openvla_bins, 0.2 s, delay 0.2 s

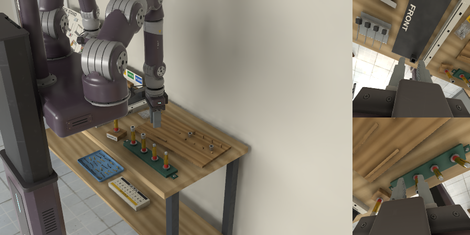R -79 17 1654, -1 86 52, 34 49 -80, 27. L -351 -237 1883, 0 86 51, 83 29 -47, 27. Base. Camera 1749, 0 -86 -52

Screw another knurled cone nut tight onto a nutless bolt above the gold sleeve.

143 128 138 128 108 116 74 128 128 128 128 128 128 73 128 128 128
